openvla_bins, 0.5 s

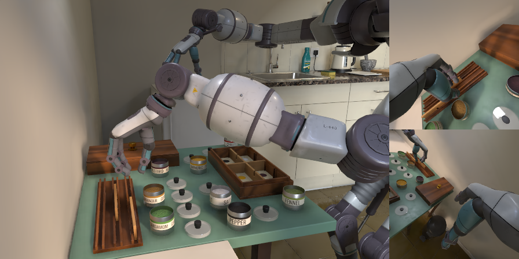R -40 -221 1293, 0 96 27, -83 16 -54, 119, tips 21 -14 152, 30 130 154, 6 130 155. L -158 97 825, 1 96 29, 100 -3 7, 17, tips 21 -39 153, 33 -76 154, 9 -76 155. Base. Camera 1196, -1 -96 -28

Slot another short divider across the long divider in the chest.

128 128 128 128 128 128 255 128 128 128 128 128 128 128 128 128 94 152 118 129 96 119 37 128 128 128 128 128 128 128 128 128 128 128 128
